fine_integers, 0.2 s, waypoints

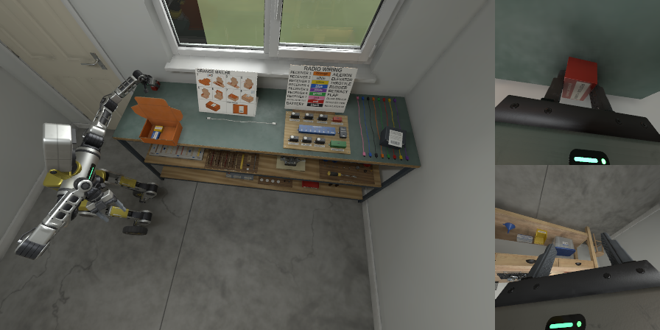R 356 -243 203, 30 -44 -85, 82 58 -1, 80. L 252 829 19, 8 46 -88, -98 19 1, 41. Base. Camera 1075 -474 1233, -5 44 -90, 100 2 -5
35551,-24285,20340,12062,23314,-3538,8037,25227,82886,1936,-17371,21163,4421,4129,0,0,0

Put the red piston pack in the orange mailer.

35544,-24298,20341,12062,23314,-3535,8037,25064,81780,4137,-17363,21172,4428,3833,16,1,-1
